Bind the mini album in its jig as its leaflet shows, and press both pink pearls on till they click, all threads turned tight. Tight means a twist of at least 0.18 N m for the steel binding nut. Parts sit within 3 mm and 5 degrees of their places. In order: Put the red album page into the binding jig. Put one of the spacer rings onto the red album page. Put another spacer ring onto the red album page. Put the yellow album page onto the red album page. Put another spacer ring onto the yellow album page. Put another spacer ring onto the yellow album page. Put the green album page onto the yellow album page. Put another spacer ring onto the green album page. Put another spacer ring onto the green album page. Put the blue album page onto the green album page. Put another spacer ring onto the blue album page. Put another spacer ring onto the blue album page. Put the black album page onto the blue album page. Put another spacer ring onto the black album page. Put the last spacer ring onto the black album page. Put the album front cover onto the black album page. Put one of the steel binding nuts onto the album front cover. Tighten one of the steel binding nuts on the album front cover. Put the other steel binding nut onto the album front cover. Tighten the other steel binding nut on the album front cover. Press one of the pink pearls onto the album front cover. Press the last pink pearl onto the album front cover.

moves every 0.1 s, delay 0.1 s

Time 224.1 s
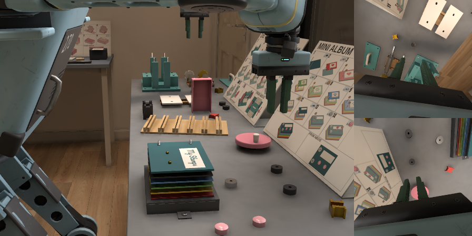C515 R554553454499600500401499489019e511487390 L519527655500600499405500470042e453480616

L500528500
L499541500
L499548500
L499552500
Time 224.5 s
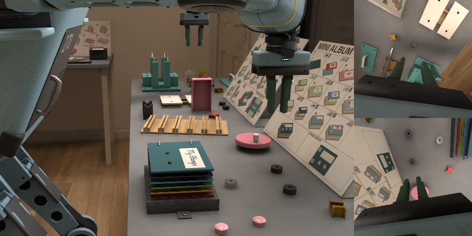C515 R554552454500600500401499489019e511487390 L519538655500600500405500470042e452484617

L499552500
L499551499
L499547499
L499537500
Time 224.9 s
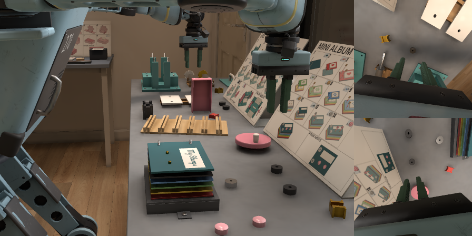C515 R554552454500600500401500489019e511487390 L518561655500600499405500470042e453492617

L499526500
L500513500
L500504500
hold
